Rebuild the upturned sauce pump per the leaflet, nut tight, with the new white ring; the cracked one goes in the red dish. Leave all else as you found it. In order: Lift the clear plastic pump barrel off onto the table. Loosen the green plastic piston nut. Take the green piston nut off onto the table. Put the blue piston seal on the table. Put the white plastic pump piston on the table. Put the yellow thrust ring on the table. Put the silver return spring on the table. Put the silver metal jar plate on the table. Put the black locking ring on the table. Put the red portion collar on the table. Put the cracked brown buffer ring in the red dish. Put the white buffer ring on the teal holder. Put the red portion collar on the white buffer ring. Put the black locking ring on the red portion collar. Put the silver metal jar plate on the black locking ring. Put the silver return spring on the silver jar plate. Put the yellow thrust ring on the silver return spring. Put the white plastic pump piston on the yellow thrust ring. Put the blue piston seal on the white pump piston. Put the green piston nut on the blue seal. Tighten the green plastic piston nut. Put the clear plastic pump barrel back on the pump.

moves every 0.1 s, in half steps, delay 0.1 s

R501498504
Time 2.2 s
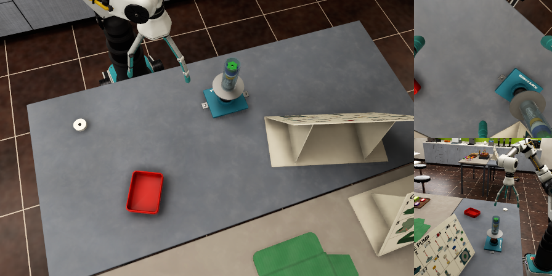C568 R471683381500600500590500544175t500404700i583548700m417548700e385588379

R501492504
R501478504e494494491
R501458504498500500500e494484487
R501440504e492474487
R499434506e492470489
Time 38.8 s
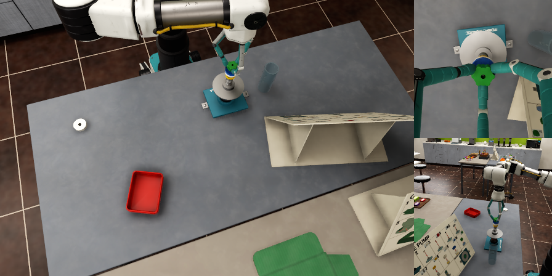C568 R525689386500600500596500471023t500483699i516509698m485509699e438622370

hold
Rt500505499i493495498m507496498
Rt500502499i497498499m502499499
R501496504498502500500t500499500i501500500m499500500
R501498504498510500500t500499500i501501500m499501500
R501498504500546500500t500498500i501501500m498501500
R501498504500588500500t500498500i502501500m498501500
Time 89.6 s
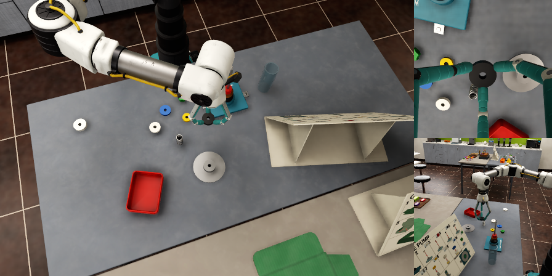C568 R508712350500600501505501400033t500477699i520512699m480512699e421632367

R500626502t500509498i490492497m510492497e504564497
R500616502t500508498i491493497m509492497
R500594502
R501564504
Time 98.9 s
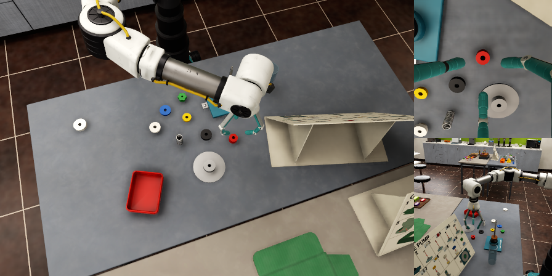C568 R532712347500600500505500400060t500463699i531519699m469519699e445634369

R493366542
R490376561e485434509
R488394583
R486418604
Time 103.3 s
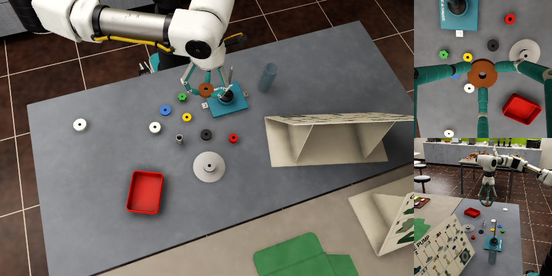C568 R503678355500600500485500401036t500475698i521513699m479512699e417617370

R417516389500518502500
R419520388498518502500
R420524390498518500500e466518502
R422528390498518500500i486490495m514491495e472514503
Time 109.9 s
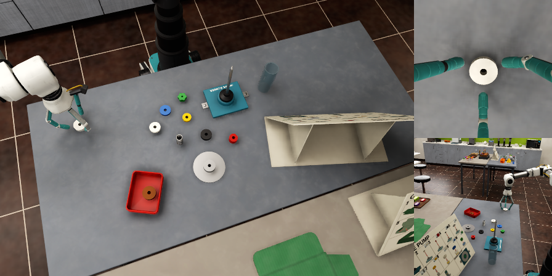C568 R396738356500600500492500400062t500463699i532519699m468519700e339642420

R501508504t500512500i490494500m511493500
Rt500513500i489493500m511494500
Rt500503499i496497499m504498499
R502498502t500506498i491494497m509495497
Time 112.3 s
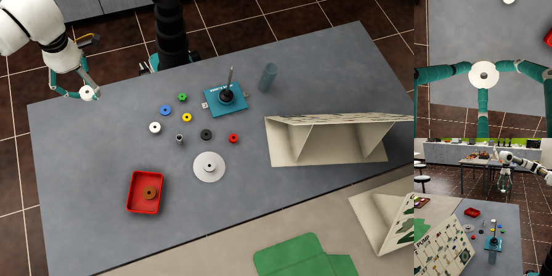C568 R425680354500600501497501400036t500476698i522513699m479512699e354636398

R639492504500496500500
R638496512
R636498521
R635498529498496498500
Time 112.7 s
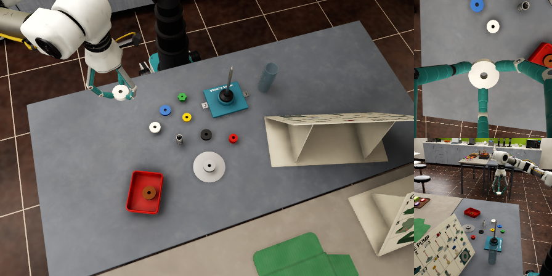C568 R452679354499600501499501400036t500476698i522513699m479512699e375634381

R635498537
R632498544
R630498548500496500500
R627498555
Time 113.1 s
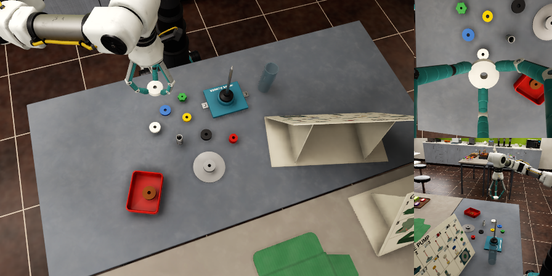C568 R472679359500600500500500400036t500476698i522513699m479512699e389633374

R626498559500496500500
R623498564
R621496566500496498500
R620496570i481489494
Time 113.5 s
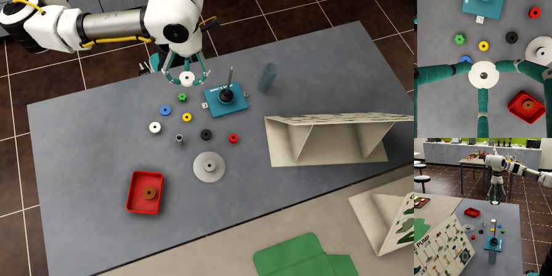C568 R494679368499600500502500400036t500476698i522513699m479512699e410632369

R620498570500496498500
R614502569
R604508561500496498500
R580520549
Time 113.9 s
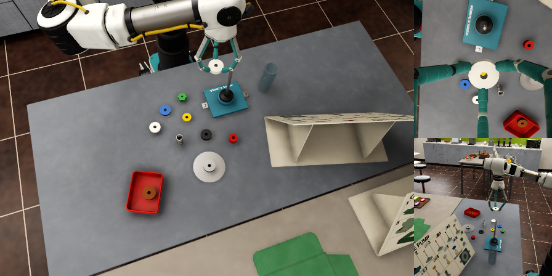C568 R514679380499600500504500400036t500476698i522513699m479512699e430630368

R550536532
R524540518
Re486420511
R503510504
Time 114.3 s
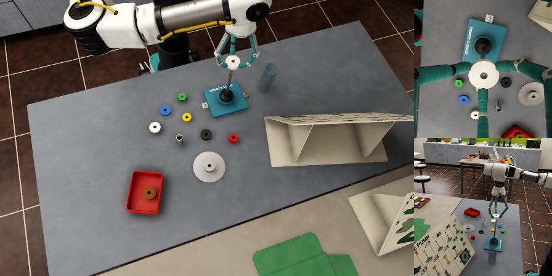C568 R525684386500600500505500400036t500476698i522513699m479512699e440632369

Re482406511
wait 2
R501498504
R501500504
R501508504
R499518504e494498499
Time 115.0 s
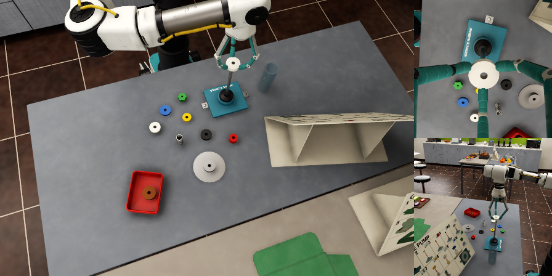C568 R525686386500600500506500400036t500476698i522513699m479512699e440633369

R499528504e492494499
R499532504e492494499
R501538504
R501548504
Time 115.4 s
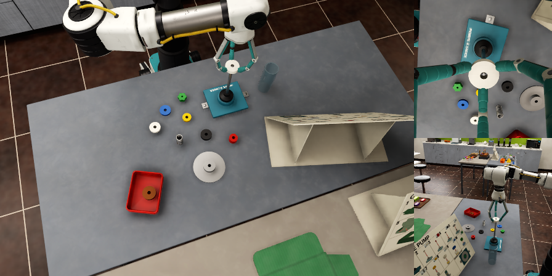C568 R525690386500600500505500400036t500476698i522513699m479512699e439632369

R500568502
R500588502
R500602502
R501606504
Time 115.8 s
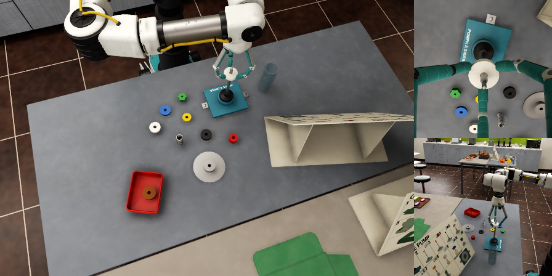C568 R525701386500600500505500400036t500476698i522513699m479512699e439638368

R501604504
R501596504
R500574502
R500548502t500508498i486492495m513494496
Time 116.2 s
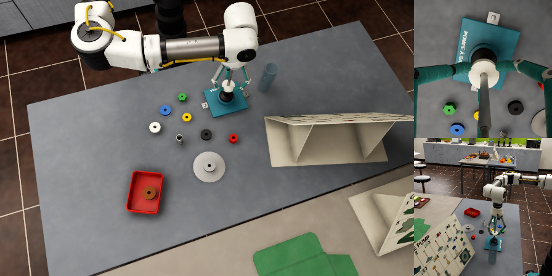C568 R525719386500600500505500400036t500476698i522513699m479512699e438647368

R500524502t500503500i495497499m504498499
R501512504t500499500i501500500m499500500
Rt500499500i501501500m499501500
Rt500498500i501501500m499501500
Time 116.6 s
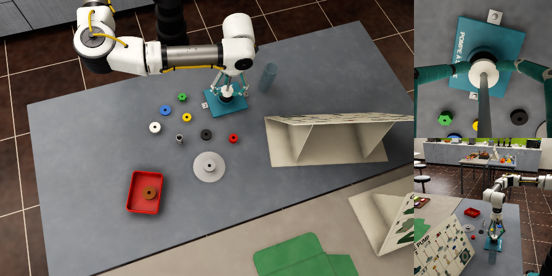C568 R525726386500600500505500400038t500474699i523514700m478512699e438650368

Rt500498500i501501500m498501500
Rt500494500i505503500m494503500
Rt500491500i508504500m491505500
hold
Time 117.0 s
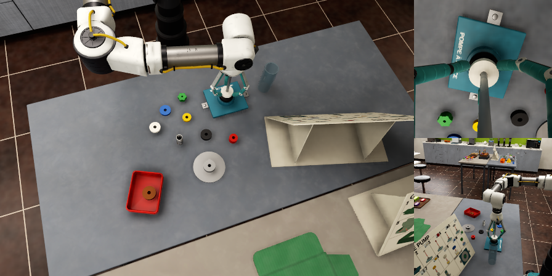C568 R525726386500600500505500400049t500469699i527516700m474515699e438651368

Rt500496501
R500496502
R500474502
R500446502
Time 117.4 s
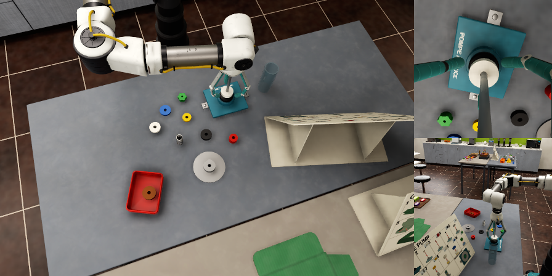C568 R525726386500600500505500400061t500463700i532518700m468518699e438651368

R503410504
R501384504t500503500i498499500m502499501
R503366504t500506500i496497500m504498501
R501360504i496497500m504498500
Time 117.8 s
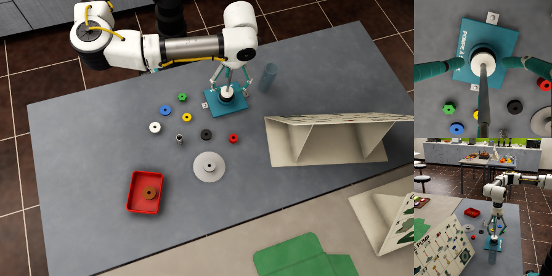C568 R525713386501600500505500400060t500464700i532518700m468518699e438644368

R501360504
R502362502t500507498i491495498m509495498
R504382487t500501500i498500500m501499500e503430508
R506408466
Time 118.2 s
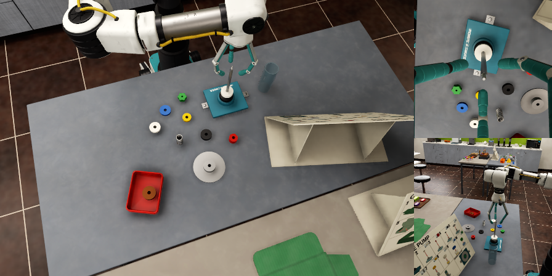C568 R525687386501600500506500400042t500473699i524513699m476514699e439629369

R512444431i503502501m497502501
R517474400t500499500
R521502378
R521524375
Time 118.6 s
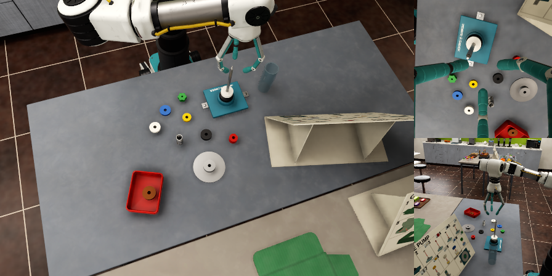C568 R527678376500600501505501400047t500470700i526515700m474515700e440625370

R519552387e518508501
R515580402
R513604423
R510620443
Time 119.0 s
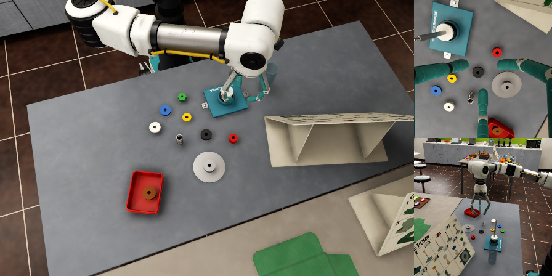C568 R530685356500600501505501400047t500470700i526515700m474515700e443627370

R508628462
R506632477
R502634489
R502634498
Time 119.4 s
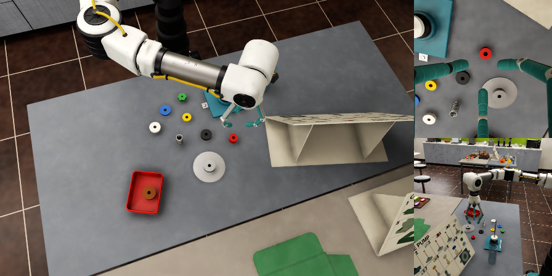C568 R531707347500600501506501400048t500470700i526515700m474515700e445637369

R500616500
R500592502
R500556502
R501526504
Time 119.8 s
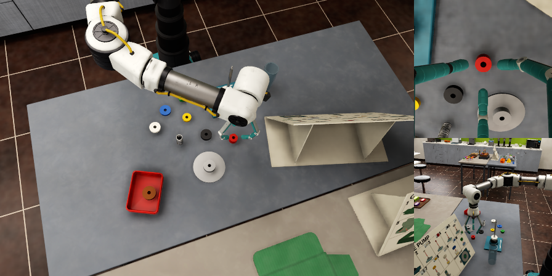C568 R531728346500600501505501400047t500470700i526515700m474515700e446648370

hold
hold
R500516502
R500532502
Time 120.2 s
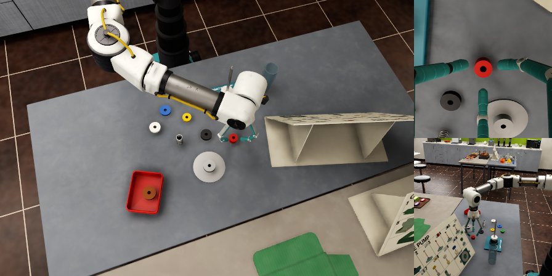C568 R532732346500600500505500400047t500470700i526515700m474515700e446649370

R500538502
R503532504t500503500i498498500m503498500
R503520504t500509500i493496500m507496500
Rt500512500i490494500m511494500
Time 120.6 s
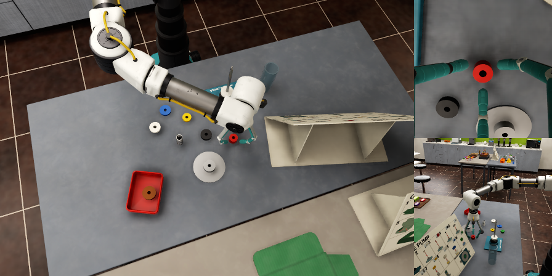C568 R532737346500600500505500400046t500470700i525515700m474515700e446652370

Rt500512500i489494500m511494500
Rt500503499i496498499m504498499
Rt500506498i492495497m508495497
Rt500511496i485491494m515491494
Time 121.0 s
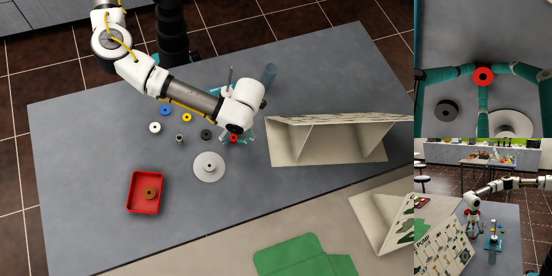C568 R532739346500600500506500400026t500481700i517510700m483510700e446653370

Rt500514495i483490493m517490493
Rm516490494
R500484502m515490494
R500458502t500512496i485490494
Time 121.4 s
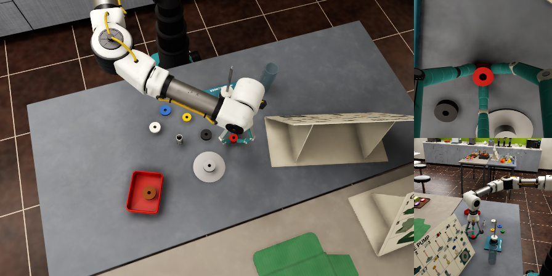C568 R532739346500600500505500400023t500482699i516510699m485510699e446653370

R500422502
R501390504
R501368506
R501358506
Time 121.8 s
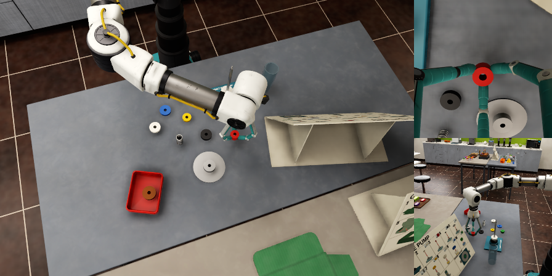C568 R532728346500600500505500400023t500482699i516509699m485510699e445648369

R500356512
R497358519
R495360529
R493364542
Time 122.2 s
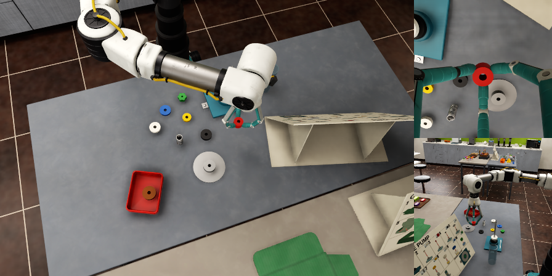C568 R532704348501600500506500400023t500482699i516509699m485510699e444636369

R491376565
R489394587500500502500
R485424610e480460503
R482454627i485490494m515489494
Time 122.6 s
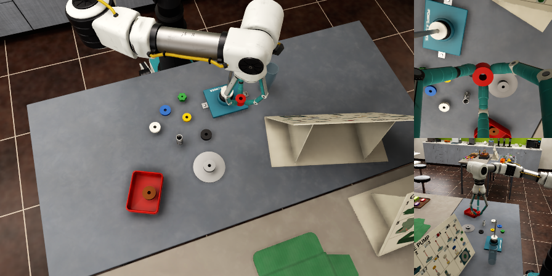C568 R530683357501600500506500400023t500482699i516509699m485510699e443626370

R478480630
R479500623
R485518598
R491538566
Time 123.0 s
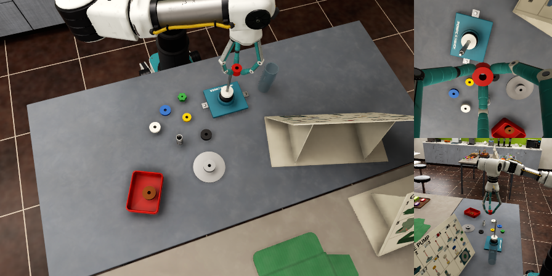C568 R526678378500600499505499400023t500482699i516509699m485509699e440622370

R496542535
hold
hold
R501500504
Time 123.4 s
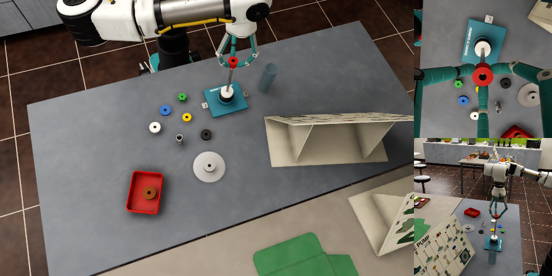C568 R525684386500600500506500400023t500482699i516509699m485509699e439625369

hold
hold
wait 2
R502510502
R502524502i485489494m514488494
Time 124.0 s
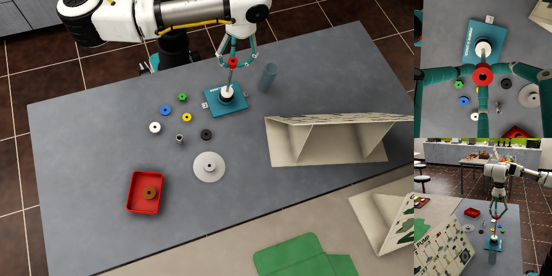C568 R525684386500600500505500400023t500482699i516509699m485509699e439626369

R502534502
R501540504
R501550504
R501568504
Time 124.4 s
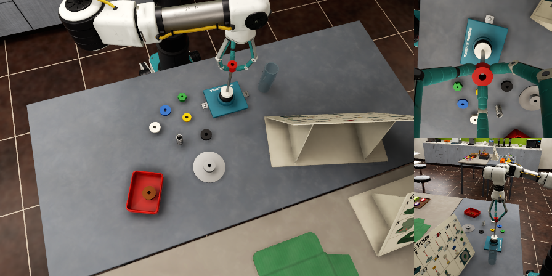C568 R525689386500600500505500400023t500482699i515509699m484509699e439628369

R500590502
R500608502
R500616502e495556497
R501612504e496552499
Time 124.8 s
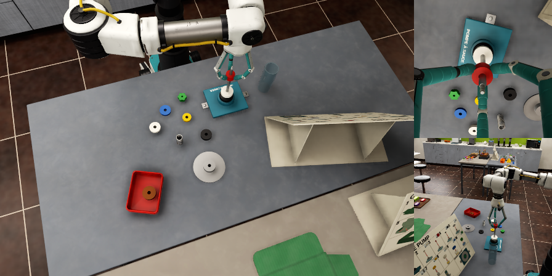C568 R525704386500600500505500400023t500482699i515509699m484509699e439636368

R501588504
R501560504t500509498i490492496m511492496
R501532504t500503499i496497499m504497499
R500514502t500499500i501500500m499500500
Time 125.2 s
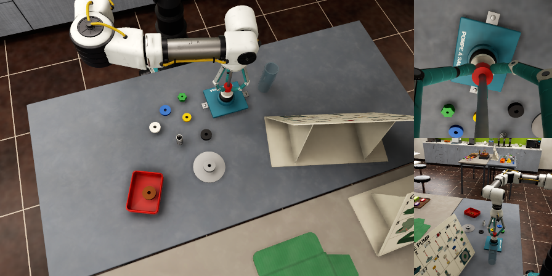C568 R525720386500600500505500400023t500482699i516509699m484509699e439643368

Rt500499500i501501500m499501500
Rt500499500i501501500m498501500
Rt500498500i502501500m498501500
Rt500494500i505503500m495503500
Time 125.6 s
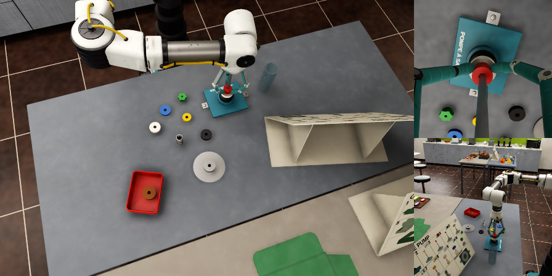C568 R525722386500600500506500400028t500479699i517510699m482510699e439644368

Rt500491500i508505500m492505500
hold
Ri504502500
R501492504
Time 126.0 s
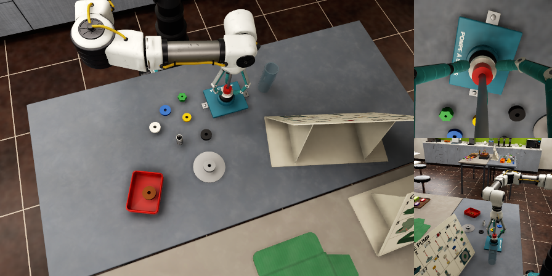C568 R525722386500600500506500400045t500471699i525514699m475514700e438644368

R501470504
R501440504
R500406502
R502380502t500496500i504502500m497502500
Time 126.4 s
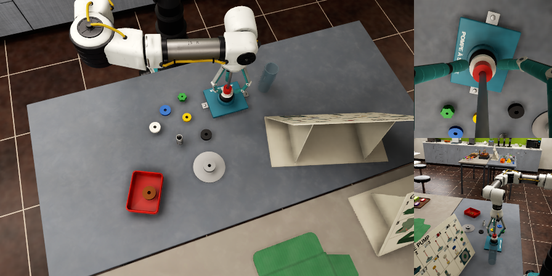C568 R525718386500600500505500400047t500470699i526515699m474515700e438642368

R503366504t500495500i505503500m496503500
R503362504
R500366502
R497374494
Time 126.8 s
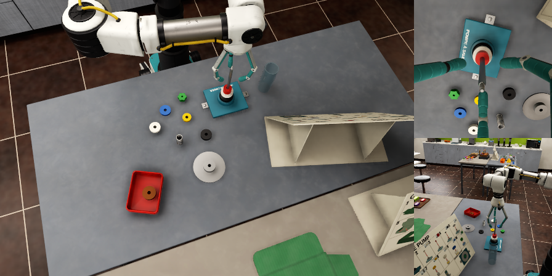C568 R525697386500600500506500400057t500465699i530517699m470517700e439632368

R485402474
R473434450
R459468418
R449492397
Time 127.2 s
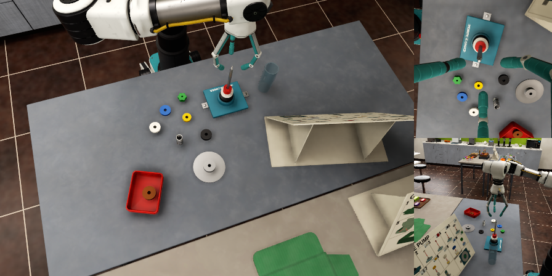C568 R523679382500600500506500400057t500465699i531518699m470518699e437624369

R444518388
R446542392
R453572407
R462594425e460542495
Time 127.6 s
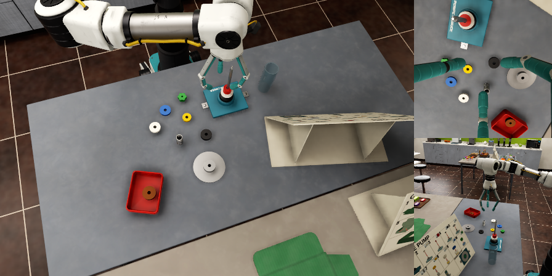C568 R514681364500600501505501400057t500465699i531518699m470518699e427626368

R472614446
R481624461
R488632476
R493634485
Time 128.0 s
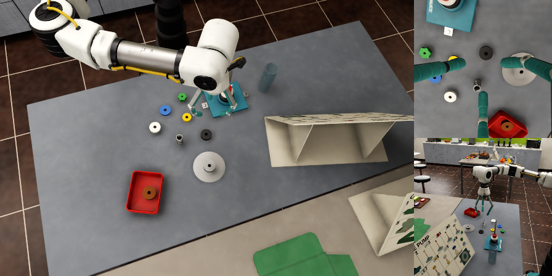C568 R509699352500600501505501400057t500465699i531518699m470518699e422634367

R497634494
R498628500
R500610502
R500584502
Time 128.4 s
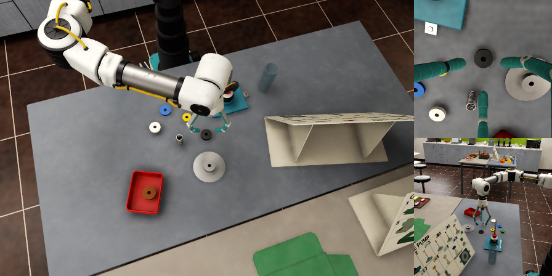C568 R508723350500600501505501400057t500465699i531518699m470518699e421645367

R501548504
R501520504
hold
hold
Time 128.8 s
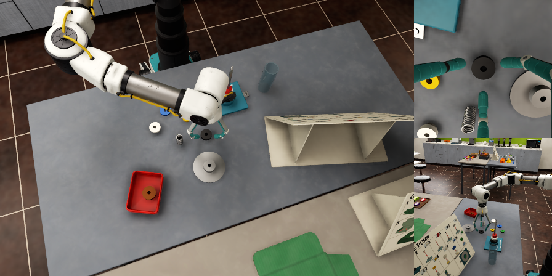C568 R508734350500600501506501400057t500465699i531518699m470518699e421651368

R500500502
R500514502
R500528502
R500532502
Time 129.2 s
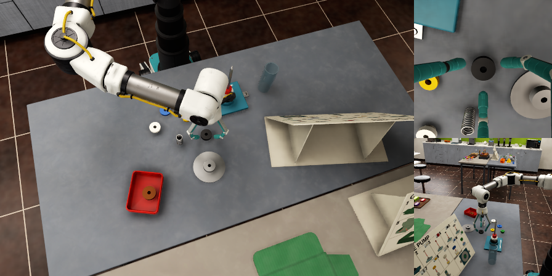C568 R507735350500600500505500400057t500465699i531518699m470518699e421651368

R500528502t500502500i498499500m502498500
R501516504t500507500i493496500m507496500
R501508504t500511500i490494500m510494500
Rt500511500i490494500m510494500
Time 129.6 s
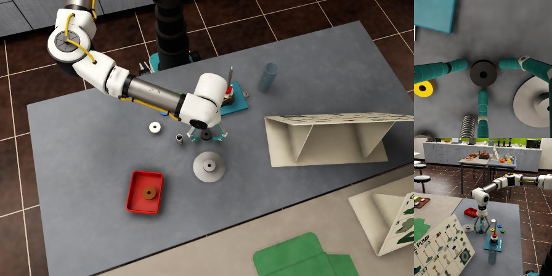C568 R507740350500600501505501400047t500470699i526515699m474515700e421653368

Rt500501500i499499500m502499500
Rt500504499i493496498m507496498
Rt500509497i487493495m513492495
Rt500513496i483490494m517490494
